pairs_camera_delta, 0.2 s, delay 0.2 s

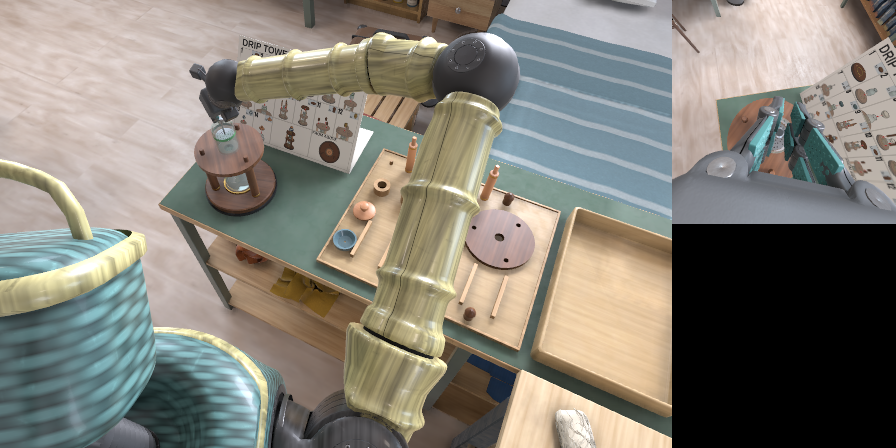R -291 -278 1097, -35 -1 94, 82 -49 30, 13. Camera 1065, -2 -55 -84

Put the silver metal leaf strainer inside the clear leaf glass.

position x=+1 y=+18 z=+28 rotation rx=+0.0 ry=+0.2 rz=+0.3 grip=-13
